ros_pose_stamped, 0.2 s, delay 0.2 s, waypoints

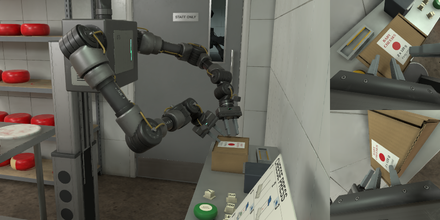R 532 113 117, 65 38 -66, -56 -34 -75, 23. L 583 188 118, 27 -52 -81, -89 -45 -1, 30. Base. Camera 623 -1281 571, -23 94 -24, 97 24 0
right_pose: {position: {x: 0.5316, y: 0.1126, z: 0.1170}, orientation: {x: -0.792, y: 0.450, z: -0.208, w: 0.357}}
right_gripper: {position: 0.0232}
left_pose: {position: {x: 0.5832, y: 0.1876, z: 0.1178}, orientation: {x: 0.810, y: -0.500, z: 0.261, w: 0.158}}
left_gripper: {position: 0.0303}
base: {forward: 0.0000, left: 0.0000, turn_left: 0.000}

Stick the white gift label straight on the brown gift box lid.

right_pose: {position: {x: 0.4844, y: 0.0671, z: 0.1706}, orientation: {x: -0.794, y: 0.451, z: -0.202, w: 0.355}}
right_gripper: {position: 0.0900}
left_pose: {position: {x: 0.5374, y: 0.2334, z: 0.1738}, orientation: {x: 0.810, y: -0.504, z: 0.255, w: 0.161}}
left_gripper: {position: 0.0901}
base: {forward: 0.0001, left: 0.0000, turn_left: 0.000}
